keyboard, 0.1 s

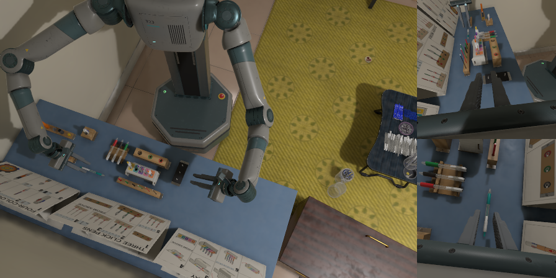R -640 1495 396, 38 91 -14, -35 0 -94, 30. L -108 1376 305, -76 57 30, 37 0 93, 20. Base. Camera 1552, -4 94 33, 100 4 0

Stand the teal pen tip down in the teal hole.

R> d1 f10 s1
